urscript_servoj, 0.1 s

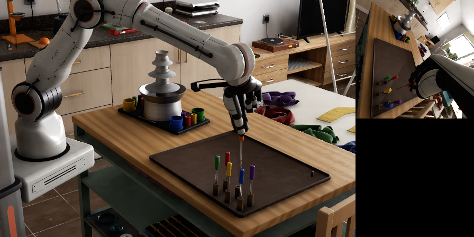R joints 79 31 80 17 93 -153, 332 -557 1115, 18 -15 -97, 86 50 8, 2, tips 22 54 176, 34 77 178, 9 79 177, -14 57 86, -30 57 77. Torso joints 595. Base. Camera -938 -1165 1703, 78 51 -37, 55 -84 0
servoj([1.3720, 0.5355, 1.3906, 0.2930, 1.6182, -2.6751])
rq_move(251)
set_thumb([0.022, 0.054, 0.176])
set_index([0.034, 0.077, 0.178])
set_middle([0.009, 0.079, 0.177])
set_ring([-0.014, 0.057, 0.086])
set_little([-0.030, 0.057, 0.077])
set_torso([0.595])
set_base([0.000, 0.000, 0.0000])

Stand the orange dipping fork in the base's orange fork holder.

servoj([1.3649, 0.4811, 1.3447, 0.2520, 1.7005, -2.6162])
rq_move(255)
set_thumb([0.022, 0.062, 0.174])
set_index([0.033, 0.073, 0.176])
set_middle([0.008, 0.075, 0.175])
set_ring([-0.015, 0.058, 0.082])
set_little([-0.030, 0.058, 0.075])
set_base([0.000, 0.000, -0.0001])
